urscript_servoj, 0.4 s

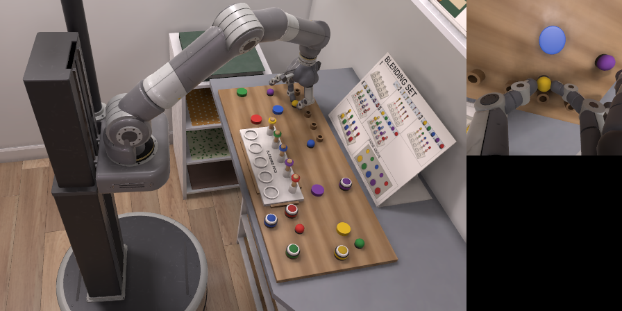R joints -4 44 33 83 -42 70 -93, 624 280 47, -2 4 -100, -41 91 4, 20, tips 0 -23 175, 30 116 164, 0 20 178, -30 116 164. Torso joints 694. Base. Camera 179 -943 1098, 13 67 -73, 99 -12 7
servoj([-0.0713, 0.7633, 0.5696, 1.4502, -0.7395, 1.2291, -1.6179])
rq_move(221)
set_thumb([0.000, -0.023, 0.175])
set_index([0.030, 0.116, 0.164])
set_middle([0.000, 0.020, 0.178])
set_ring([-0.030, 0.116, 0.164])
set_torso([0.694])
set_base([0.000, 0.000, 0.0000])

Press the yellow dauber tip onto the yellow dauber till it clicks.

servoj([-0.0209, 0.6567, 0.6004, 1.4908, -0.7173, 1.3025, -1.6993])
rq_move(246)
set_thumb([0.000, -0.014, 0.172])
set_index([0.030, 0.103, 0.173])
set_middle([0.000, 0.006, 0.173])
set_ring([-0.030, 0.103, 0.172])
set_base([0.000, 0.000, 0.0004])
